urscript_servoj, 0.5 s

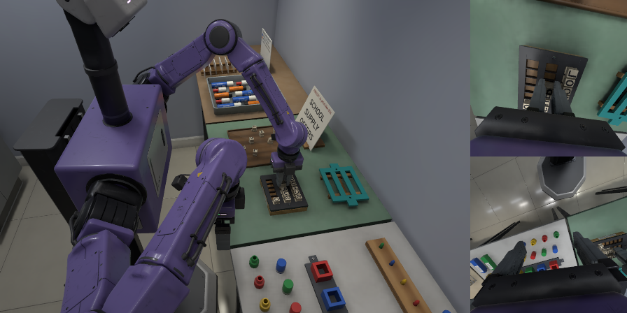R joints 146 67 63 142 86 111 -146, 298 -199 236, 0 0 -100, 0 100 0, 94. L joints 131 4 29 96 -21 -52 -25, 501 89 59, 0 0 -100, 99 13 0, 17. Torso joints 753. Base. Camera 307 -588 819, 3 73 -69, 100 -3 1
servoj([2.5445, 1.1742, 1.1017, 2.4711, 1.5060, 1.9317, -2.5544]) # right
rq_move(0) # right
servoj([2.2808, 0.0695, 0.5056, 1.6809, -0.3736, -0.9140, -0.4375]) # left
rq_move(209) # left
set_torso([0.753])
set_base([0.000, 0.000, 0.0000])

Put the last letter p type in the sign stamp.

servoj([2.5444, 1.1732, 1.1023, 2.4711, 1.5068, 1.9313, -2.5534]) # right
servoj([2.2492, 0.0563, 0.4936, 1.6689, -0.3902, -0.8821, -0.4433]) # left
rq_move(225) # left
set_base([0.000, 0.000, 0.0002])
